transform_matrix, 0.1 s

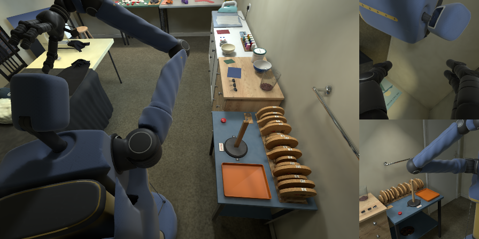R 340 55 786, -84 41 -36, -48 -22 85, 133, tips 0 -79 177, 15 77 179, -15 77 179. Base. Camera -281 -339 1060, 63 -9 -77, -20 -98 -5
matrix: -0.275 -0.476 -0.836 0.340 -0.883 -0.219 0.415 0.055 -0.380 0.852 -0.360 0.786; gripper: 0.133; thumb: 0.000 -0.079 0.177; index: 0.015 0.077 0.179; middle: -0.015 0.077 0.179
base: 0.000 0.000 0.000

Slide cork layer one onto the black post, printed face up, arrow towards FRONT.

matrix: -0.115 -0.450 -0.886 0.306 -0.813 -0.469 0.344 0.000 -0.570 0.760 -0.312 0.817; gripper: 0.137; thumb: 0.000 -0.080 0.176; index: 0.015 0.079 0.178; middle: -0.015 0.079 0.178
